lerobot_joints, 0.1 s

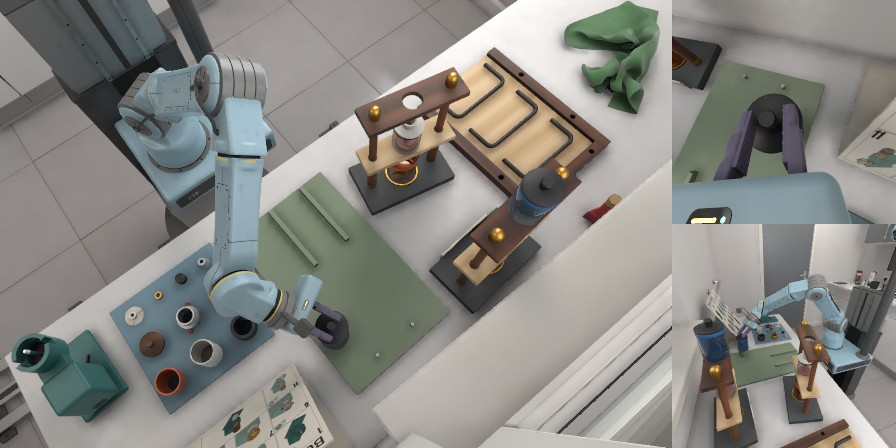R joints -27 45 -55 100 89 72 50, 711 6 151, 72 41 -55, 50 -87 1, 28. Torso joints 458. Base. Camera 853 -21 1055, -31 18 -93, 61 79 -5
{"j1.pos": -27.3, "j2.pos": 45.2, "j3.pos": -55.4, "j4.pos": 99.9, "j5.pos": 89.4, "j6.pos": 71.8, "j7.pos": 49.5, "grip.pos": 40, "t1.pos": 458.1, "forward.pos": 0.0, "left.pos": 0.0, "turn_left.pos": 0.0}

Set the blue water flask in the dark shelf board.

{"j1.pos": -27.3, "j2.pos": 44.0, "j3.pos": -55.7, "j4.pos": 101.0, "j5.pos": 88.6, "j6.pos": 72.0, "j7.pos": 49.0, "grip.pos": 40, "t1.pos": 458.3, "forward.pos": 0.0, "left.pos": 0.0, "turn_left.pos": 0.0}
